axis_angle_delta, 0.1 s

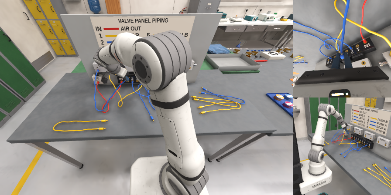R 582 245 186, 42 -31 -85, 59 81 0, 13. Base. Head -3 46. Camera 4 145 597, 70 -4 -72, -6 -100 0

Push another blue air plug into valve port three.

position: 4.1 -3.0 -1.8; rotation: 0.00 -0.04 1.00 13.0; gripper: 0.0
base: 0.0 0.0 0.0
